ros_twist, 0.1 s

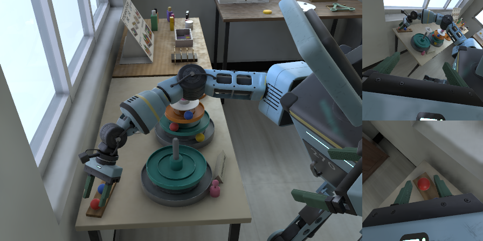R 753 -338 834, 50 30 -81, 51 -86 0, 56. L 414 151 1212, 13 -85 -52, -94 -27 20, 110. Base. Camera 828 431 1649, -36 -73 -58, -89 46 -1

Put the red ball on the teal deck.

right_twist: {linear: {x: 0.001, y: -0.002, z: -0.057}, angular: {x: 0.00, y: 0.00, z: 0.00}}
right_gripper: {position: 0.056}
left_twist: {linear: {x: 0.000, y: 0.000, z: 0.000}, angular: {x: 0.00, y: 0.00, z: 0.00}}
left_gripper: {position: 0.110}
cmd_vel: {linear: {x: 0.000, y: 0.000}, angular: {z: 0.00}}
